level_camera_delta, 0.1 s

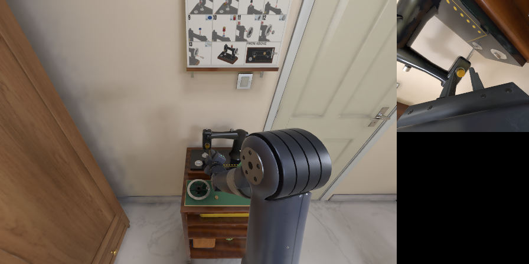R 67 487 548, -10 24 97, -57 78 -25, 32. Base. Head 0 32. Camera 644, 0 53 85, 100 0 0

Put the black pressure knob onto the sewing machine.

R513509485483486469500
